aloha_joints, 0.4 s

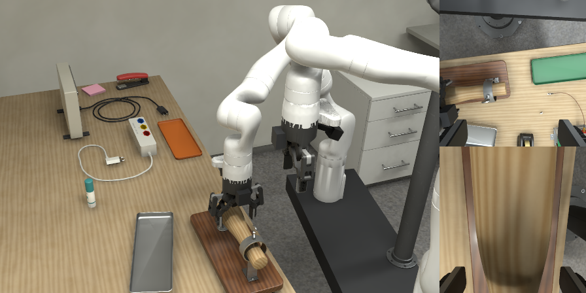R joints 25 32 -22 88 13 63 -129, 439 -28 934, 0 0 -100, -98 -19 0, 85. L joints 30 4 -2 76 0 99 145, 350 148 1187, 0 0 -100, -5 100 0, 83. Camera 686 1101 1886, -15 -83 -53, -99 17 1
[0.529, 0.078, -0.031, 1.331, 0.003, 1.734, 2.530, 0.97, 0.431, 0.553, -0.381, 1.532, 0.223, 1.104, -2.244, 1.00]

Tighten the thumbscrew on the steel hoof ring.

[0.602, 0.127, 0.036, 1.364, -0.003, 1.651, 2.155, 0.35, 0.375, 0.464, -0.398, 1.429, 0.184, 1.289, -2.168, 1.00]
